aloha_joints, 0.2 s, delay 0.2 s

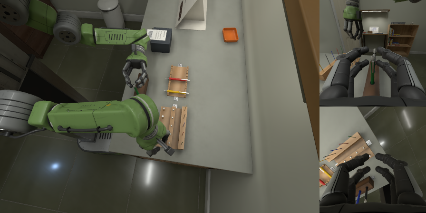R joints 0 -24 95 31 136 118 -92, 519 -218 163, 11 -8 -99, -62 -79 0, 12, tips 18 -15 146, 18 14 147, -18 14 147, -18 -14 147. L joints 14 -24 55 44 133 -130 31, 405 28 161, -1 -100 -1, -100 1 -2, 17, tips 19 16 147, 18 -17 147, -18 -17 147, -18 16 147. Torso joints 770. Base. Camera 561 -295 716, -7 37 -93, 100 6 -5
[0.244, -0.423, 0.963, 0.777, 2.318, -2.276, 0.538, 0.14, 0.019, 0.016, 0.147, 0.018, -0.017, 0.147, -0.018, -0.017, 0.147, -0.018, 0.016, 0.147, 0.000, -0.411, 1.661, 0.534, 2.367, 2.057, -1.610, 0.10, 0.018, -0.015, 0.146, 0.018, 0.014, 0.147, -0.018, 0.014, 0.147, -0.018, -0.014, 0.147, 0.770, 0.000, 0.000, 0.000]

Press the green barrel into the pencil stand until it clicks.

[0.233, -0.426, 1.018, 0.801, 2.343, -2.273, 0.617, 0.14, 0.019, 0.017, 0.147, 0.018, -0.017, 0.147, -0.018, -0.017, 0.147, -0.018, 0.017, 0.147, 0.000, -0.408, 1.659, 0.532, 2.367, 2.057, -1.610, 0.10, 0.018, -0.014, 0.146, 0.018, 0.014, 0.147, -0.018, 0.014, 0.147, -0.018, -0.014, 0.147, 0.770, 0.000, 0.000, 0.000]
